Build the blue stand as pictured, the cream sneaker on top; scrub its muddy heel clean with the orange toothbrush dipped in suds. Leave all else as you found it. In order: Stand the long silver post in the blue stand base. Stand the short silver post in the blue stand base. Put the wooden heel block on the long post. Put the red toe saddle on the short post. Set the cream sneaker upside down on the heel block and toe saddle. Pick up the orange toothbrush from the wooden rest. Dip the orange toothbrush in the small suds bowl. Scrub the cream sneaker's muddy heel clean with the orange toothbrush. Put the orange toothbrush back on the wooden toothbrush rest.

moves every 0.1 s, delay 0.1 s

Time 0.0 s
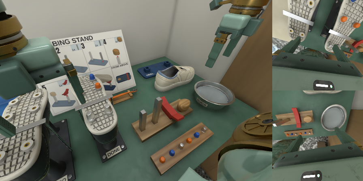C543 R568547338500600499579500562110e610491280 L460547285500600499579500561110e411491231 E462542

hold
R500496504504497498500e503504502 L498497501505499499500
R499492511509494496500e506510506 L496493504512496498500
R497496520513491494500e508515514 L492492506516494497500
R495506529514490493500e506517522 L487494507517494497500
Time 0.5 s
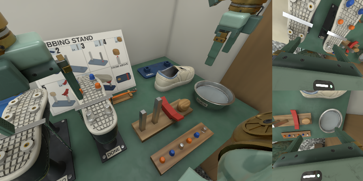C542 R567545343505599511573489567110e612494283 L458545287502599514576489564110e407492226 E462542

R493517538515490493500e504520528 L482497509517494497500
R493524543515491493500e503524533 L479499510518494498500
R492525543515490493500e502527534 L479499510518494498500
R492523542515490493500e500528531 L481498509517494497500
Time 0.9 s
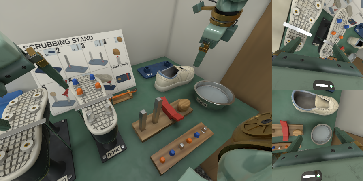C543 R564554360512594533560467573110e613504296 L450545291503592539569470565110e398496216 E462542

R494516531511493495500e499522522 L486498506513496498500
R497508514
R500501502502499499500 L499498500
L501499499
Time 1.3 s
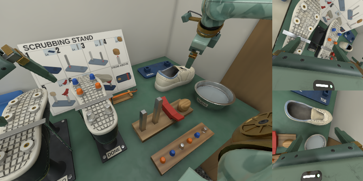C543 R562558368513590542554458573110e613509301 L446544293504587550566461564110e394499212 E462542

hold
R500500500
hold
R501500500e501498502 L500500499e500497499
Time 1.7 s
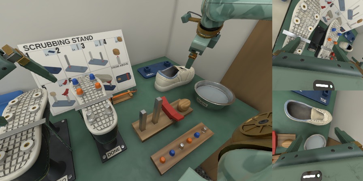C543 R562558368514589543554457573110e613509301 L446544293503587549567461564110e394499212 E462542

Re502497503 Le500496499
Re502496503 Le500495499
R500501499e502496503 L500501500e500495500
Re502496504 L500501500e500494500
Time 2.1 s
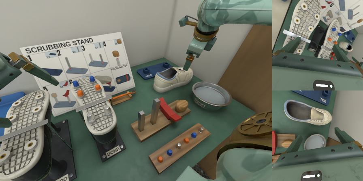C543 R561563370513589543554457573110e613512304 L445549295503587549567461564110e393501214 E462542

Re502496504 Le501493499
Re502495504 Le501492499
R500501500e503495505 Le501491499
Re503495505 Le501490500
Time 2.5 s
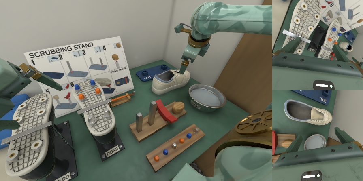C543 R559570373514589543554457573110e612517309 L442556297503587549567461564110e391505216 E462542

Re503496505 Le501491500
Re502497505 Le501491500
R501500500e502497504 Le501490499
Re502498504 Le502490500
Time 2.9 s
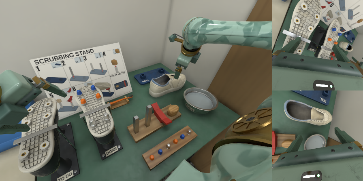C543 R556580376513589543554457573110e610525314 L440565301503587549567461564110e389510220 E462542

Re502499503 Le502490500
Re501500503 Le502490500
Re501500502 Le502490500
Re500499502 Le502490500
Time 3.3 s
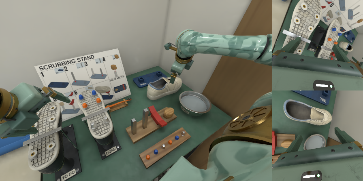C543 R553590380513589543553457573110e608535319 L437575304503587549567461564110e387516223 E462542

Re499498501 Le502490500
Re499498501 Le502491500
Re499498500 L500499499e501493500
Re499499500 Le500495500
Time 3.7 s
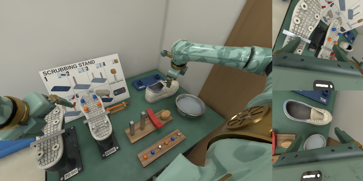C543 R551597382513589543553457573110e606542321 L435583307503587549567461564110e386520226 E462542

Re499498499 Le501494500
R501499499e498497499 Le502492501
R501499499500501500500e498496499 Le502492500
Re498497499 Le501495500
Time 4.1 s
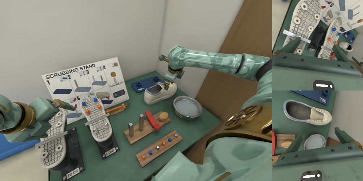C543 R550604384513589543554457573110e604548323 L434590309503587549567461564110e385525228 E462542

R500499500500500500500 L500499499
Re500498499 Le501497500
hold
hold
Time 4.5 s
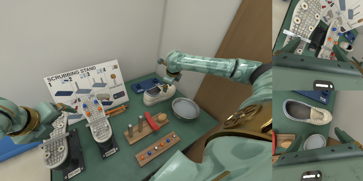C543 R549609385513589543554457573110e603552323 L433594310503587549567461564110e385527229 E462542

hold
hold
hold
hold
L500499500 B499498504
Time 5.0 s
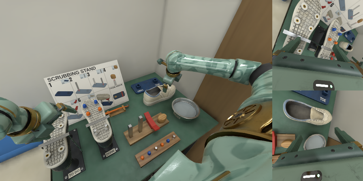C543 R549608385513589543554457573110e603552323 L433594310503587549566461564110e385527229 E462542

B496493512
B492486523
B489479533
B487473543
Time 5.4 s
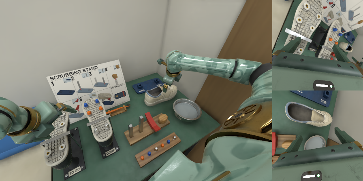C543 R549608385514589543554457573110e603552325 L433594310504587549566461564110e387527227 E462542

B484469551
B482465557
B482463561
B481461564
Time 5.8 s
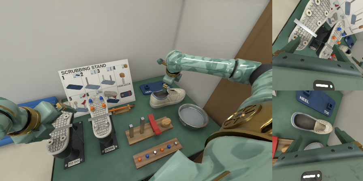C543 R549608385514589543554457573110e603552323 L433594310504587549566461564110e385527229 E462542

B481461563
B481462561
B483465557
B484468552
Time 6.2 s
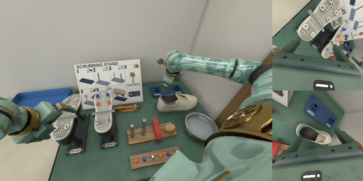C543 R549608385513589543554457573110e603552324 L433594310503587550567461564110e385527229 E462542

B487473543
B489479534
B492486524
B496493513
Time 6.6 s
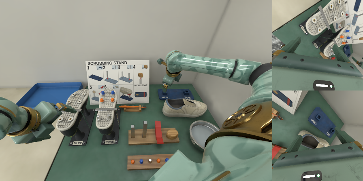C543 R549609385513590542554457573110e602552324 L433594310503587549567461564110e385527228 E462542

hold
hold
hold
hold
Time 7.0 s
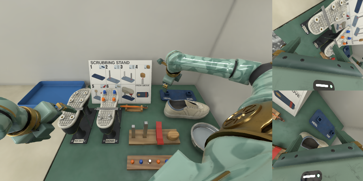C543 R549608385513589543554457573110e603552323 L433594310503587549566461564110e385527229 E462542

hold
hold
hold
R497489492498507501460
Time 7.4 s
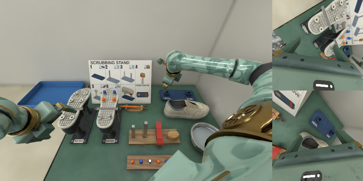C543 R549608385513589543554457573110e603552323 L433594310503587549566461564110e385527229 E462542

R492479483496514503460
R486480474495517504460
R481488467495517505478
R476496461495517505500
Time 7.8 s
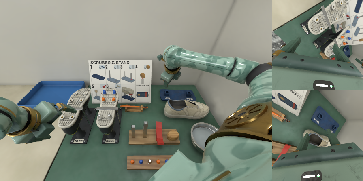C543 R545602377517592535569464563049e600554326 L433594310503587549566461564110e385527229 E462542

R473501456495517505500
R471504454495516505500
R470506454496515506500
R470508454496514506500
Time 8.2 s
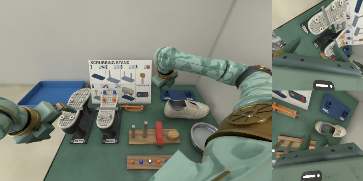C543 R534602359517596524584473547048e594559329 L433594310503587549566461564110e385527229 E462542

R470510454496514506500
R470512454496514506500
R470513454496515507500e478517508
R472516458496515508500e480520504
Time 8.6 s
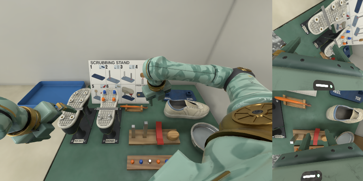C543 R522607340513598517594483529048e585564333 L433594310503587549566461564110e385527229 E462542

R475520462495516509500e485522500
R481525472496516510500
R488526482496514509500
R494517491497508506500
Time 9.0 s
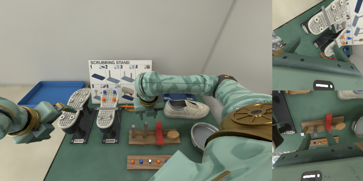C543 R513616326503600509600496508048e582573331 L433594310503587549566461564110e385527229 E462542

hold
hold
R500499500500500500500
hold
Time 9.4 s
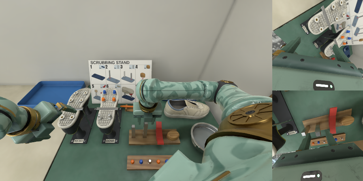C543 R512619324500600507600500503048e583574330 L433594310503587549566461564110e385527229 E462542

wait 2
R501509500
R501519500
R502523500
R501523501501500500500
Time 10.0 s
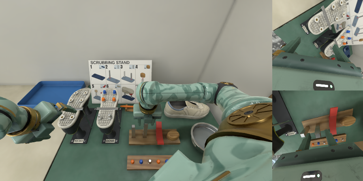C543 R512624324500600507600500503048e584577328 L433594310503587549566461564110e385527229 E462542

R501523500e502514489
R501521500
R501513500
hold
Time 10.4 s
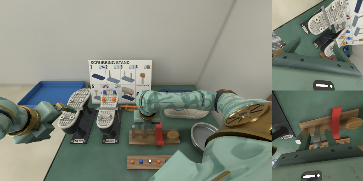C543 R512633325500600507600500503048e584581325 L433594310503587550566461564110e385527229 E462542

hold
R500499500500500500460
R500499500500500500460
R500499500500500500460
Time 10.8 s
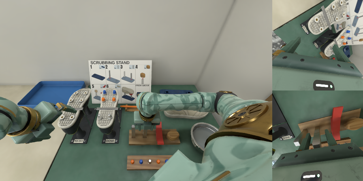C543 R512634325500600507600500503018e584582325 L433594310503587549566461564110e385527229 E462542

R500500500500500500481
hold
hold
R500498500
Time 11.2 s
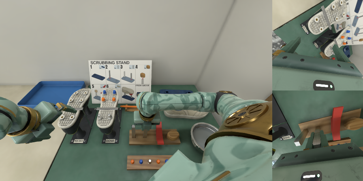C543 R512634325500600507600500503017e584582325 L433594310503587550566461564110e385527229 E462542

R500489500
R500478499
R500473499
R500474499
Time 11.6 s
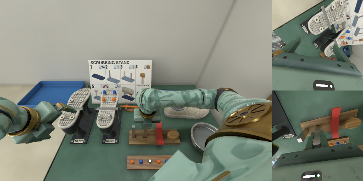C543 R512626325500600507600500503017e584578327 L433594310503587550566461564110e385527229 E462542

R500484500
R500494500
hold
hold
R505480510499499498500
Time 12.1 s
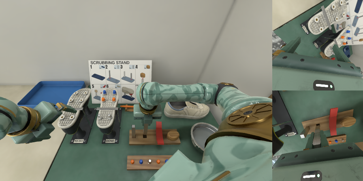C543 R512622325500600507600500503017e583576329 L433594310503587549566461564110e385527229 E462542

R511462522497499497500
R518462535497499497500e511472506
R523472543498499497500
R525482548499500497500
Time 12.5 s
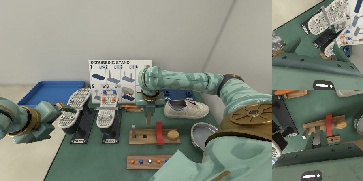C543 R517610336504600504600496505017e588565332 L433594310503587550566461564110e385527229 E462542

R526486550499500498500
R526490550
R527492550500500499500
R528495550501501499500
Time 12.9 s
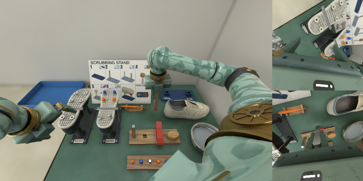C543 R528605357506600502600494505017e592560331 L433594310503587550566461564110e385527229 E462542

R529497550e499503500
R529499549501501500500
R529501549
R529504549501501500500
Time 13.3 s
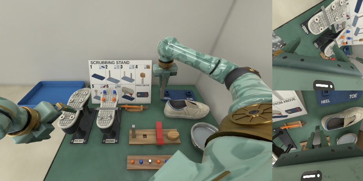C543 R540604379506600502600494503017e590561332 L433594310503587550566461564110e385527229 E462542

R530507548502502501500
R530513546503502501500
R528520543503503502500
R523532535503503503500
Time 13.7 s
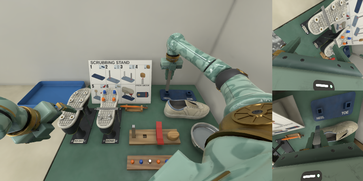C543 R551607397505600503600495501017e584564334 L433594310503587550566461564110e385527229 E462542

R516539525504504503500
R509528513504502502500
R504511504
hold
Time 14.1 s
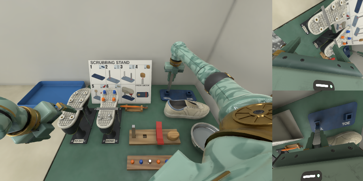C543 R558620408500600507600500497017e578569335 L433594310503587549566461564110e385527229 E462542

hold
hold
hold
hold
hold
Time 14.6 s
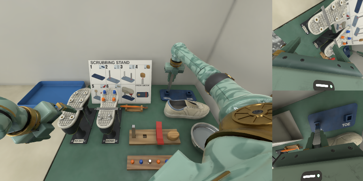C543 R558620409500600507600500497017e578569335 L433594310503587549566461564110e385527229 E462542

hold
hold
R499498500
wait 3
R500503501
R499506502
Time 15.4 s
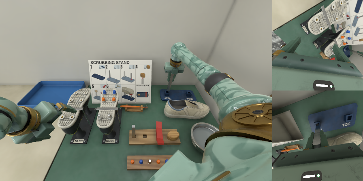C543 R558620409500600507600500497017e578569335 L433594310503587549566461564110e385527229 E462542

R498507503
R499507503501501499500
R500507501
R500507499
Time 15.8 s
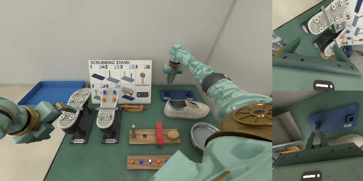C543 R557624410501600508600499496017e576570336 L433594310503587549566461564110e385527229 E462542

R500506499
R500506500
R500509500
R500511500
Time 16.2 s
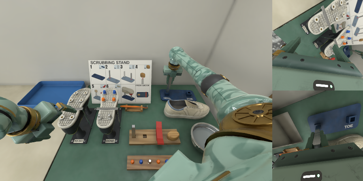C543 R557627410501600508600499496017e575571336 L433594310503587549566461564110e385527229 E462542

R500512499
R500511499
R500507499
R500504500
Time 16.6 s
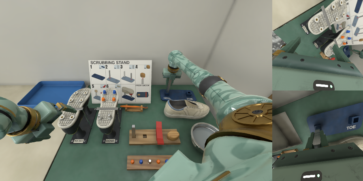C542 R557631410501600508600500496018e574572336 L433594310503587550566461564110e385527229 E462542

hold
hold
R500503500500500500530
R500501500
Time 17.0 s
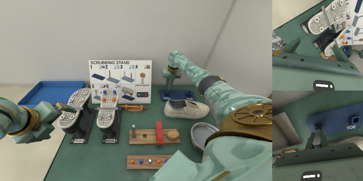C542 R557631410501600508600500496017e573572336 L433594310503587550566461564110e385527229 E462542

hold
R500499499
R500490499
R500479498
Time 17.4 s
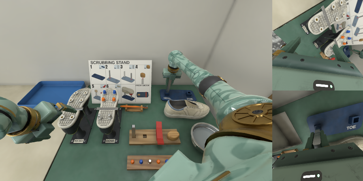C543 R557630410501600508600500496047e574572335 L433594310503587549566461564110e385527229 E462542

R500473497
R500472497500498501500
R498475497499493504500
R497477496497487507500
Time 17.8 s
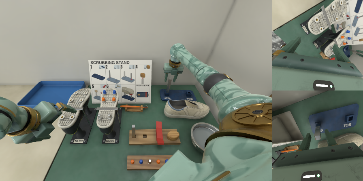C543 R557619409498600508600502500047e578569335 L433594310503587549566461564110e385527229 E462542

R494479494497483509500
R492481492498483510500
R490483488498483510500
R489484486498483510500
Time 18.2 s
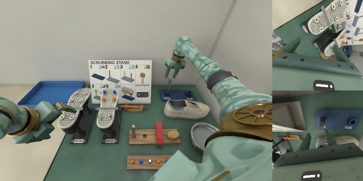C543 R554611405484599502596516525047e581566335 L433594310503587549566461564110e385527229 E462542

R487486483499483510500
R485488479500484510500e512504492
R482490475501484510500
R481491472501484510500
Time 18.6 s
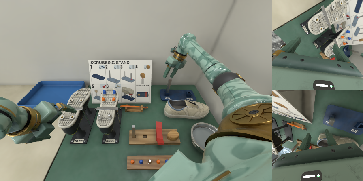C543 R547606397470595496584528547047e586567332 L433594310503587549566461564110e385527229 E462542

R479494468502483510500
R477496464503483511500
R475498460504484510500e519510481
R474500456504484510500e516515479
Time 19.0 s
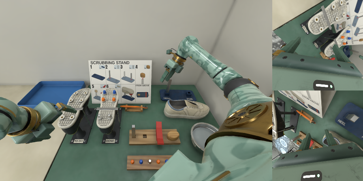C543 R538604382458590491565537567047e594570325 L433594310503587549566461564110e385527229 E462542

R473503453505484510500e513520477
R472505451506485509500e509525475
R472508450507486508500e504529474
R473510450507486507500e501530473
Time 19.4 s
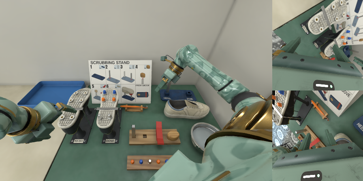C543 R526606362449585489543537582047e599580314 L433594310503587549566461564110e385527229 E462542

R473511451508486506500e497531473
R473513452509487506500e493531472
R473516453510487505500e490532471
R473519455511487503500e487531470
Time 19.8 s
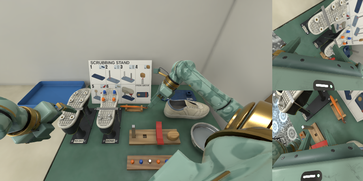C543 R515611341444582490523527593047e596593302 L433594310503587549566461564110e385527229 E462542

R473521460513487502500e483530471
R474524466514487501500e480528471
R477527476514487499500e477526473
R480526485513488498500e477521477
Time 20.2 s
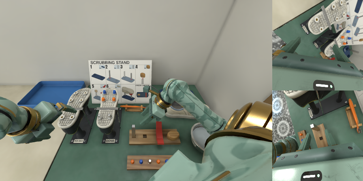C543 R505619328444583495507510599047e591602293 L433594310503587549566461564110e385527229 E462542

R488516493509493498500e485513486
R496505498
hold
R501500500
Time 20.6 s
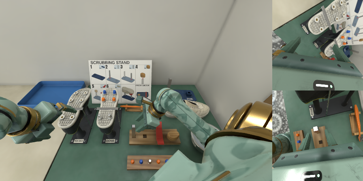C543 R501625325446584499498499600047e584608286 L433594310503587549566461564110e385527229 E462542

hold
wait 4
R501500500
hold
hold
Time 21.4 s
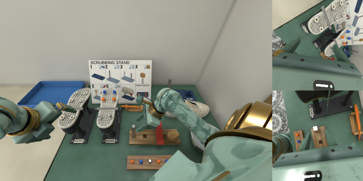C543 R501625325446584499498500600047e584608286 L433594310503587549566461564110e385527229 E462542

hold
R493508498500499500500
R487515497
R485518497500499500500
R486519497e484509490
